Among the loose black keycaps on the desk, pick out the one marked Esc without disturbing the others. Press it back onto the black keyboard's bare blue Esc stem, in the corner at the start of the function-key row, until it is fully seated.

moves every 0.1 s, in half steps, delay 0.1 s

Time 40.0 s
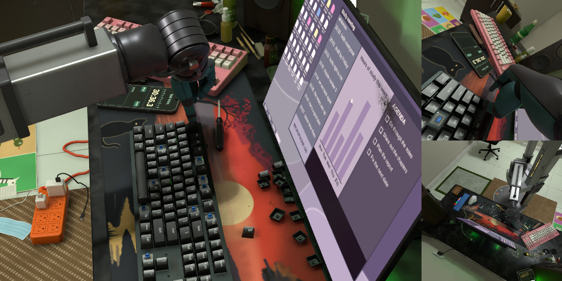C540 R482677482510599496492505600008t515528622i515567623m506537586r491531578l482532570e460627447

R502522499
R502520499501500502500
R502520499t501499502
R502522499
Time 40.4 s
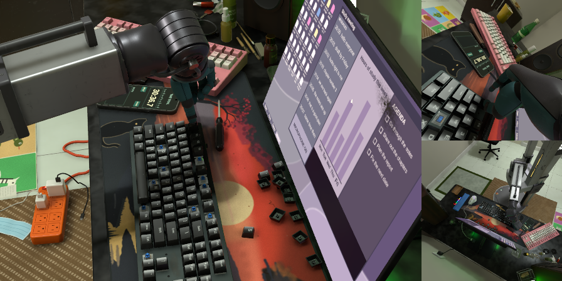C540 R482678482510599495492506599008t514529621i515567623m506537586r491531578l482532570e460627448

Rt501498502
hold
Rt502498503
hold
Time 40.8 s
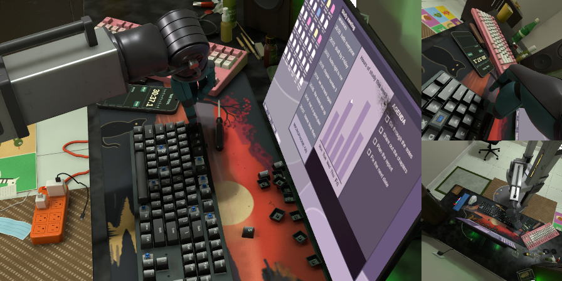C540 R482678482510599494492506599008t514529621i515567623m506537586r491531578l482532570e460627448

R502498499500500500500t502497503
R502484499503500501500
R502466499t502495501i500502500
R500442500504500499500t501493500i500505500
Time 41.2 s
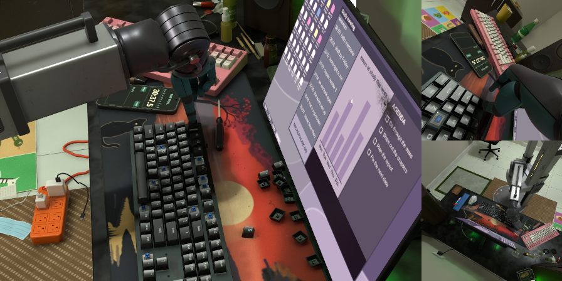C540 R482675482510599495492506599010t516527624i515567623m506537586r491531578l482532570e460626448

R499426503t500495499i500505500
R498432504t499498499i500504500
R499450503
R501474502t499501499
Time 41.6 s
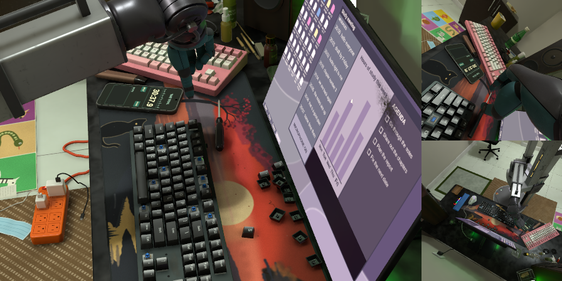C540 R482661483510599496492505600017t516522623i515572623m506537586r491531578l482532570e460615448

R500492500
hold
hold
hold
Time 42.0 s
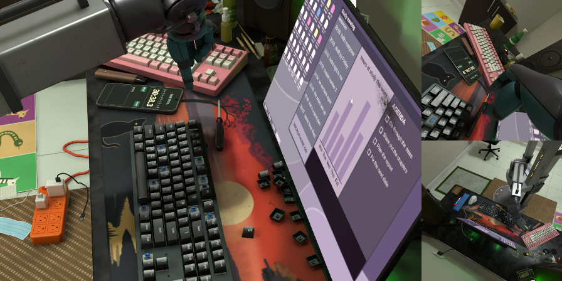C540 R482659484510599496492505600017t515523622i515572623m506537586r491531578l482532570e460612448

hold
hold
hold
hold
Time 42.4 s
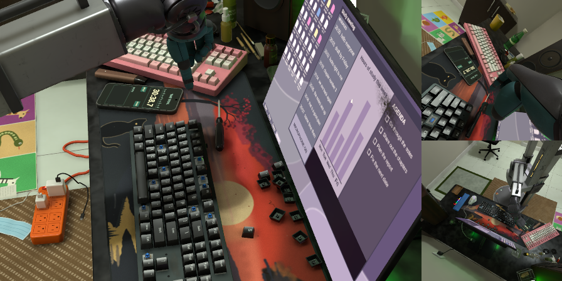C540 R482659484510599496492505600017t515523622i515572623m506537586r491531578l482532570e460612448

hold
hold
hold
hold
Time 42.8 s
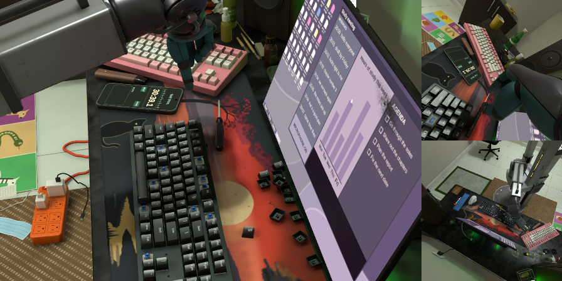C540 R482659484510599496492505600017t515523622i515572623m506537586r491531578l482532570e460612448

hold
hold
hold
hold
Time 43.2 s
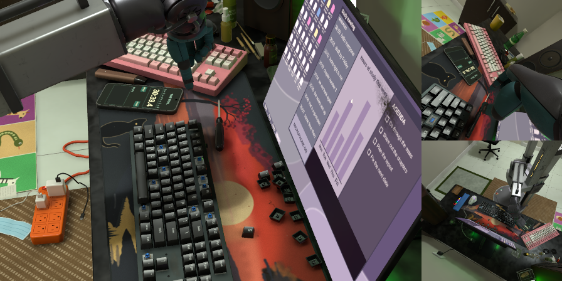C540 R482659484510599496492505600017t515523622i515572623m506537586r491531578l482532570e460612448

done
